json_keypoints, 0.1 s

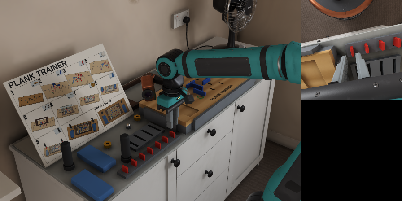R 378 163 80, 0 -1 -100, -42 91 -1, 20. Camera -563 661 792, 79 -35 -50, -42 -91 -3
{"arm": {"points": [377.4, 163.7, 200.3, 386.1, 144.8, 80.4, 369.3, 181.1, 80.1]}}

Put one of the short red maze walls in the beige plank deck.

{"arm": {"points": [376.4, 164.4, 184.2, 385.0, 146.5, 64.2, 368.3, 182.8, 64.3]}}
